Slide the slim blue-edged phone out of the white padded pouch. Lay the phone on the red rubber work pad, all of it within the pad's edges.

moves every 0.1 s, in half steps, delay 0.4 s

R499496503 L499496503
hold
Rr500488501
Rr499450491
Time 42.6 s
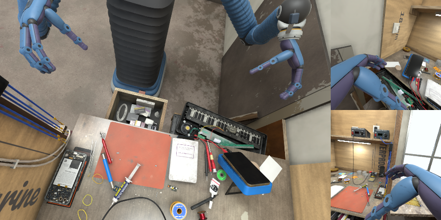C567 R449607326553567448464461415116t515473639i523611642m506611642r489611637e370680417 L608615323451565442421495561116t515527639i523389642m506389642r489389637e653672442

Ri501500500r500427464
Rr502438437
Rr502470444
hold
Rr501500491
hold
R504500501501498502500t500501500
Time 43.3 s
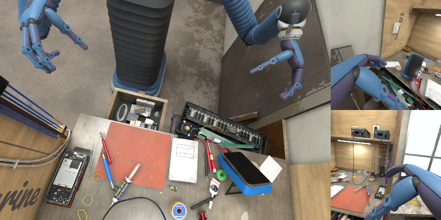C567 R449607326553567448464461415116t515473639i524611642m506611642r490533588e370680417 L608615323451565442421495561116t515527639i523389642m506389642r489389637e653672442

R516502497500494506500t500508503i500496501m500496500r500500498
R536508489501484515500t500502501i500498500m500498500r500500499
R557514482502474525500t500503502i500496500m500496500r500500501
R577518479501466534500t500503501i500497500m500495500r500500501
R592520478499460539500t500505501i500496500
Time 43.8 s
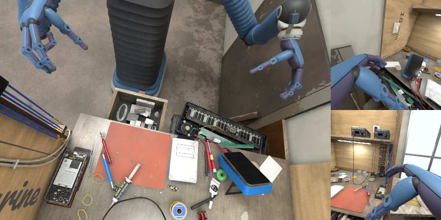C567 R450607325553568448466461414116t515473639i524611642m506611642r491531571e370680416 L608615323451565442421495561116t515527639i523389642m506389642r489389637e653672442

R599522480498456541500t500505501i500496500m500495500
R598522482498456541500t500505500i500496499m500495500
R595520487495454540500t500506500i500496500m500495500
R593520493495454540500t500505500i500495500m500495500
R591520493493454539500t500504503i500495500m500495500
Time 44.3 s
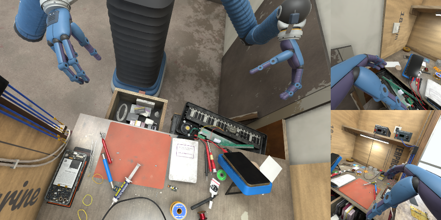C567 R469613321544581462501457410109t515480641i524604643m506604642r491531571e371669402 L608615323451565442421495561116t515527639i523389642m506389642r489389637e653671442

R589520494491454539500t500504499i500495500m500495500
R586520497491452539500t500505498i500495500m500495500
R583520500490452538500i500495500m500495500
R579522502489454536500i500495500m500495500
R577522500489454536500i500495500m500495500
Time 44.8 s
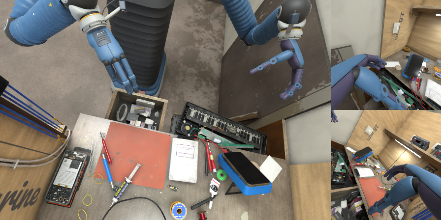C567 R492621318525593472551463422094t515488644i524597642m506596642r491531571e378655384 L608615323452565442421495560116t515527639i523389642m506389642r489389637e653671442

R573522502487452536500t500505498i500495500m500495500
R571522502487452536500t500505499i500495500m500495500
R566524502487452536500t500506501i500495500m500495500
R564526501489452536500t500505501i500495500m500495500
R560526502489452536500i500495500m500495500
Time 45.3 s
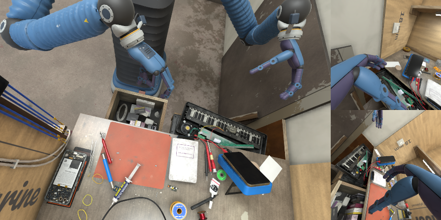C567 R512627317504595469587482455083t515491642i524589642m506588642r491531571e389640370 L608615323451565442421495561116t515527639i523389642m506389642r489389637e653671442

R558526501489454534500t500504501i500495500m500495500
R552526498489452534500t500505501i500495500m500495500
R550528497489452534500i500495500m500495500
R545530497489452536500t499507501i500495500m500495500
R540530494489452536500t499504500i500495500m500495500
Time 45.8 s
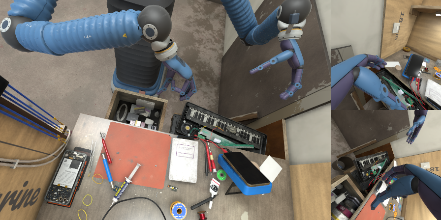C567 R529635316488590457599512497066t515500643i524581642m506580642r491531571e402627359 L608615323451565442421495561116t515527639i523389642m506389642r489389637e653671442

R536530489491452535500t500506500i500495500m500495500
R533530486493452534500i500495500m500496500
R528528484493452534500t500505500i500495500m500495500e555434481
R523528481494452536500t500505500i500495500m500495500e550418480
R517526475494452536500t500505500i500495500m500495500e554434485
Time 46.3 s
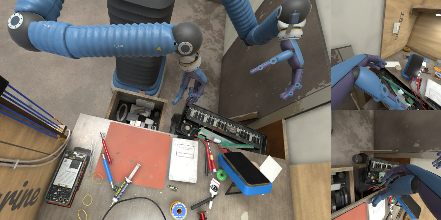C567 R541643313483580442583543535051t515507644i524573642m506572642r491531571e417616353 L608615323451565442421495561116t515527639i523389642m506389642r489389637e653671442

R511528471496452537500t500505500i500495500m500496500e559464492
R505520466497456535500i500498499m500498499e556472495
R501516468498460530500t500511501i499495499m500495499r500500498e547472496
R498510475498470524500t500501500i500499500m501500500r499500500e537480497
R496504482498480518500t500505500i500498500m500498500r500500499
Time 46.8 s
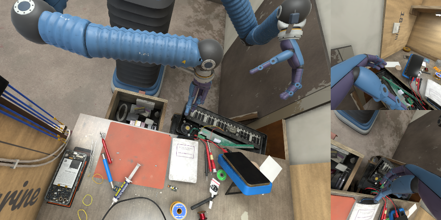C567 R548651307486571431543567560034t515516644i524566642m506565642r491531571e429600349 L608615323451565442421495560116t515527639i523389642m506389642r489389637e653671442

R497498491499490509500t500496500i500502501m500502501r500500501
Rt500498500
hold
hold
hold
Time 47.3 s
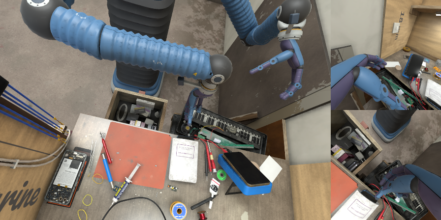C567 R548655299491567426509574566024t515523645i524562642m506562642r491531570e436595348 L608615323451565442421495561116t515527639i523389642m506389642r489389637e653671441

hold
R499494504
R498494505
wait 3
R499506492
R497518480
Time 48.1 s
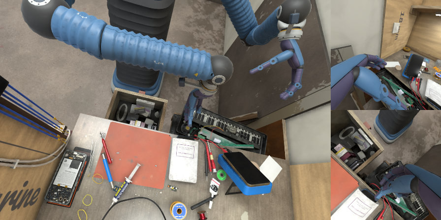C567 R548655299491567426508574566028t515520645i523563642m506563642r491531570e436595348 L608615323451565442421495561116t515527639i523389642m506389642r489389637e653671441

R497534467
R497542461500502500500
R498538471
R497526484e515536505
R498516494e511540507
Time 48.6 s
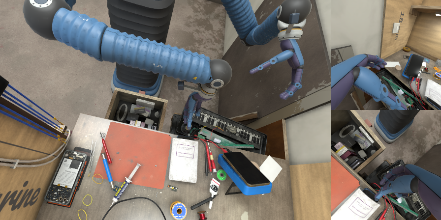C567 R548659295491567426508574566028t515520645i523563642m506563642r491531570e437597349 L608615323451565442421495561116t515527639i523389642m506389642r489389637e653671441

R498514501e509540507
R499508509
R500502517
R502498523
R502498525t500502500
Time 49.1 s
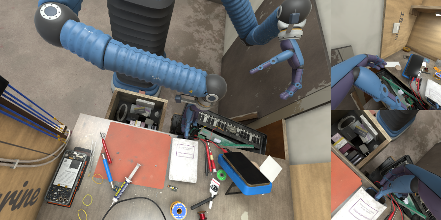C567 R548667290490567427509574567028t515520645i523563642m506563642r491531570e439605350 L608615323451565442421495561116t515527639i523389642m506389642r489389637e653671442

R501498527
R500498525t500503500
R502498525
R501496521t500503500
R501488515t500503500
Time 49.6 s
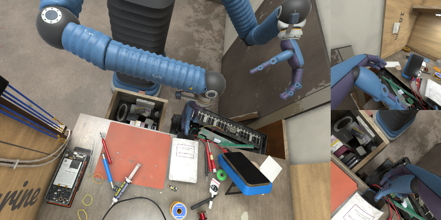C567 R548668296490567426509574566030t515518644i523563642m506563642r491531570e438607350 L608615323451565442421495561116t515527639i523389642m506389642r489389637e653671442

R498480507
R499480503
R498486501t500499500
hold
hold
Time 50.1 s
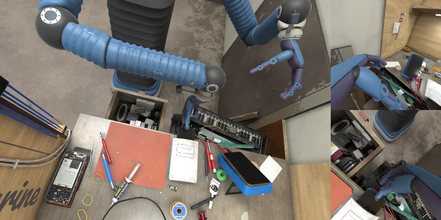C567 R549666300490567426509574566027t515521644i523563642m506563642r491531570e437607350 L608615323451565442421495561116t515527639i523389642m506389642r489389637e653671442

Rt500499500
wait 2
R499498498494500500500i500499500m500499500
R498500494487500500500t500502500i500498500m500498500
R496502489477498502500t500503500i500498499m500498499e507516502
R497504484470498504500t500510500i500495498m500496498r500500498e504530505
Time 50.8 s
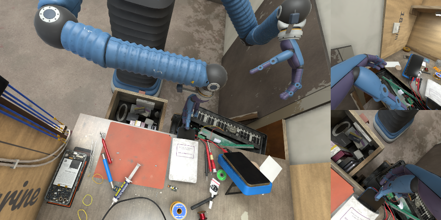C567 R549665299490567426509574566028t515520644i523563642m506563642r491531570e437606350 L608615323451565442421495561116t515527639i523389642m506389642r489389637e653671442

R496508482466498506500t500502500i500497500m500497500r500500501e507544508
R497504480465498504500t500504500i500499500m500498500r501500500e508546510
R497504484472498504500t501511500i499495499m500495499r500501498e506542511
R497500492480500503500t500499500i500499501m500499501r500500501e507532508
R499498498490500501500t500504500i500498500m500498500r499500500
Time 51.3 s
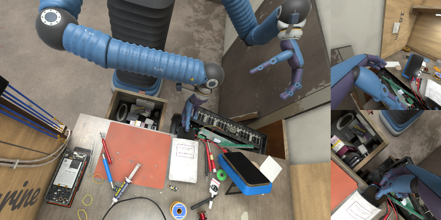C567 R548666295489550414506586550017t515527644i523559641m506559641r491531569e437610351 L608615323451565442421495561116t515527639i523389642m506389642r489389637e653671441

Rt500494499i501501501m500501501r500499502
R498496501t500496500
Rt500500499i501500500m500499500
Rt500505499i500496500m500495500
Rt500505500i500495500
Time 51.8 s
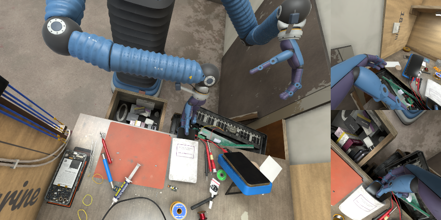C567 R548666292489537408504593537012t515530644i523557642m506556642r491531570e437617352 L608615323451565442421495561116t515527639i523389642m506389642r489389637e653671442

Rt500501500i500495500m500499500
R499496503t500507500i499498499m500497498r500500499
Rt501522498i498493497m500492496r500501497
Rt502535494i497488494m499487493r500500496
Rt503536493i497485493m499485492r500500496
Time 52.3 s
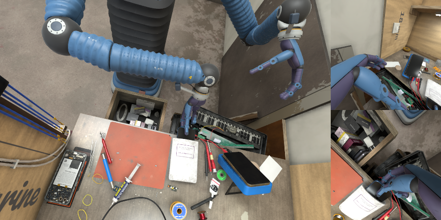C567 R548666292489537408504593537009t515530644i524554643m506554643r491531571e437617352 L608615323451565442421495561116t515527639i523389642m506389642r489389637e653671442

Ri497484493m499483492r500501496
Ri497484492m500483491r500501496
Rr500501496
Rr500501497
Rt504535493r500501497
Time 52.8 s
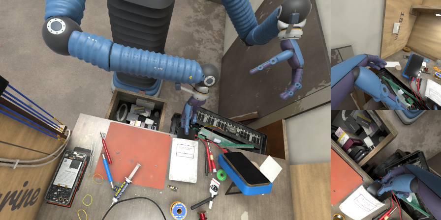C567 R548666292489537408504593537005t514535644i524554642m506554642r491532566e437616352 L608615323451565442421495561116t515527639i523389642m506389642r489389637e653671442

Ri496484493r500501497
R500498511
R501498527r500502498
R503496545
R506496559
R508496569
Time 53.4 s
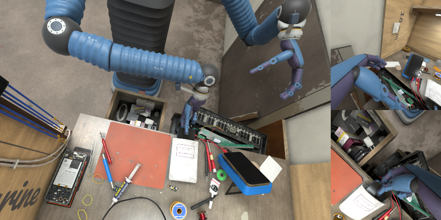C567 R548666292489537408504593536004t515534644i523554642m507554642r491534560e437617352 L608615323451565442421495561116t515527639i523389642m506389642r489389637e653671442

R506498572
R506498572
R506496572
R506496566
R506496553
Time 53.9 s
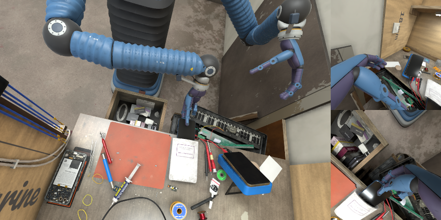C567 R550666305489537408504593536004t515534644i523554642m507554642r491535558e437619353 L608615323451565442421495561116t515527639i523389642m506389642r489389637e653671442

R502496535
R500496517
hold
hold
hold
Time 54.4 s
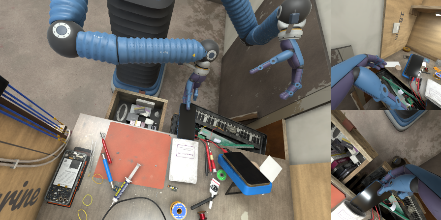C567 R551666321489537408504593536004t515535644i523554642m507554642r491535558e439621353 L608615323451565442421495561116t515527639i523389642m506389642r489389637e653671441

R499496503t505534493
hold
R491494503
R477488506497502499500
R455480510497504499500
R431472516498506501500
R415466513496508501500
R412466504496510501500
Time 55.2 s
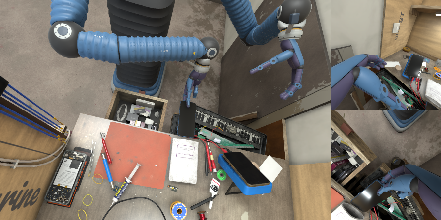C567 R550666322489537408504593536004t515535644i523554642m507554642r491535558e437621353 L608615323451565442421495561116t515527639i523389642m506389642r489389637e653671441

R426470475498508501500
R444474439502504499500
R462478410506502498500
R475484399506502498500
R481486399506500500500
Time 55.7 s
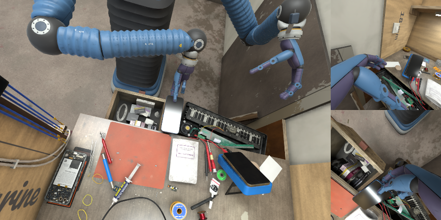C567 R531659324484535408506594534004t516535644i523555642m507554642r491535558e420618353 L608615323451565442421495561116t515527639i523389642m506389642r489389637e653671442

R480486403510500499500
R481490409514500497500
R483492415518500496500
R485496433516498497500
R491498457509498497500
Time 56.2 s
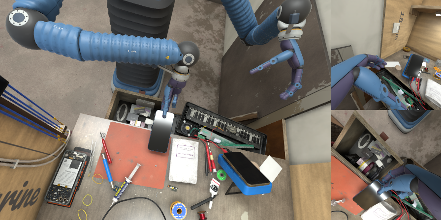C567 R523656300482540410507591540004t516535644i523555642m507554642r491535558e414613353 L608615323451565442421495561116t515527639i523389642m506389642r489389637e653671442

R495506479504500499500
R497508491502500499500t504532494i498484493m498484492
R498506494t502516498i499492497m499492497
Rt501500500i499500500m500499500
R497496499506500498500t500499500i499501500m501500499
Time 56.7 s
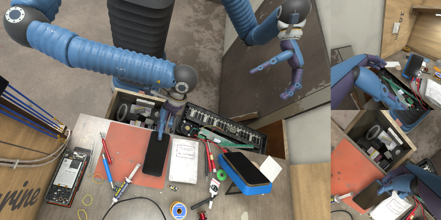C567 R520657282484552416510585551004t516535644i523554642m507554642r491535558e415612352 L608615323451565442421495561116t515527639i523389642m506389642r489389637e653671442

R497496497514500497500t500501500i499500500m500499499
R497496492521500495500t500501500m500499499
R497498492526500495500i500500499m500499499
R497500491528500494500t500497501i500503499m500503499
R495500491528500494500t500495501m500502499r500498504
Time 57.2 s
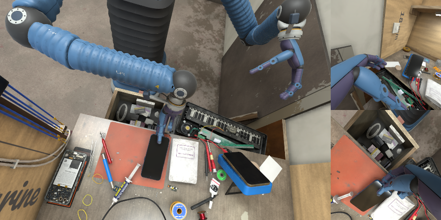C567 R520658281484555418510583554008t515533644i523556643m507556643r491535558e416613352 L608615323451565442421495561116t515527639i523389642m506389642r489389637e653671442

R495500491528500494500t500494501i500503500m500502499
R497500491526500495500t500493500i500502500m499501499r500498506
R497500492520500495500t500493499i500505499m499504499r500498506e526494495
R497500497514500497500i500504499m499505499r500498506e518488496
R497498499508500497500r500499505
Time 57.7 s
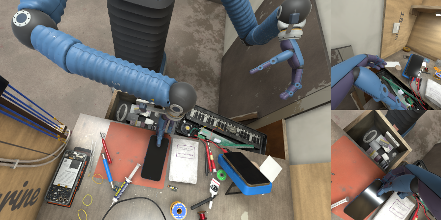C567 R519660279487574434514568572016t515529645i523560642m507559642r491534560e420614352 L608615323451565442421495561116t515527639i523389642m506389642r489389637e653671442

R498496501504500499500
Rr500500502
R499496503i501500501m500501501
Ri501499501
hold
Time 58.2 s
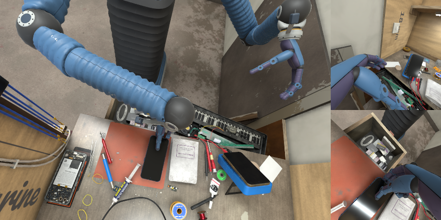C567 R519662278490583445516556581027t515522644i523565642m506564641r491531569e422613352 L608615323451565442421495561116t515527639i523389642m506389642r489389637e653671442

R499496509m500500501
R501496515
R502496518i499499500
R503496520i499499499
R500496519
R500496519i500499499m500499500
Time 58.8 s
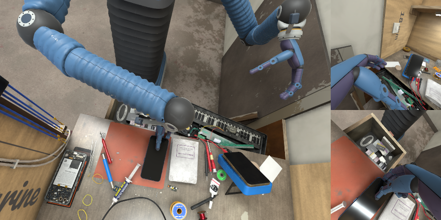C567 R519662279490583445515556581027t515522644i524565643m506564642r491531570e422613352 L608615323451565442421495561116t515527639i523389642m506389642r489389637e653671442

R503496520
R503494520i500499500m500498499e504498499
R502488523m500498499
R503478527t500496500i500501501m500501500
R503466527496500501500i500501500m500501500
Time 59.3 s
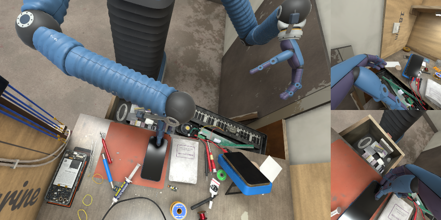C567 R520661283490583445515556581027t515522644i524564642m506564643r491531570e421614352 L608615323451565442421495561116t515527639i523389642m506389642r489389637e653671442

R504456524492500501500
R502450525490500501500t500497500i500502500m500503500
R502450523488500502500m500502500
R502448523488500502500t500496500i500504500m500505500
R502448523490500501500t500498500i500502500m500501500e500468494
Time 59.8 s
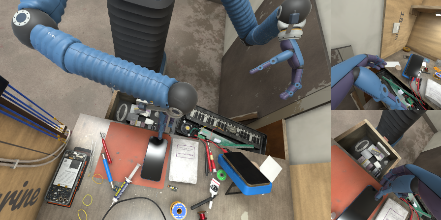C567 R521657289489582443515558580030t515519644i524564642m506564642r491531570e418612352 L608615323451565442421495561116t515527639i523389642m506389642r489389637e653671442

R504448522490500501500t500495500i500504500m500504500e497448492
R503454520490500501500t500498500i500502500m500501500e497438492
R501464515492500503500t500496500i500504500m500504500e501456496
R500478511496500501500e503478497
R500488506e508496497
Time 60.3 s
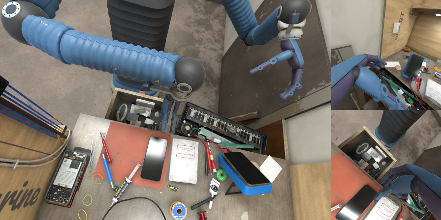C567 R522644294488575435514566574038t515515644i524568642m506568642r491531570e416603351 L608615323451565442421495561116t515527639i523389642m506389642r489389637e653671442

R499492503
hold
hold
hold
hold
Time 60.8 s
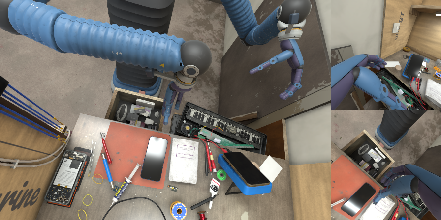C567 R523638296487572432513569571046t515511644i524572642m506572642r491531570e415597350 L608615323451565442421495561116t515527639i523389642m506389642r489389637e653671441

hold
hold
hold
hold
hold
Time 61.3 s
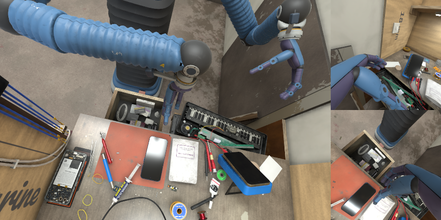C567 R523638296487572432513569571046t515511644i524572642m506572642r491531570e415597350 L608615323451565442421495561116t515527639i523389642m506389642r489389637e653671442

hold
hold
hold
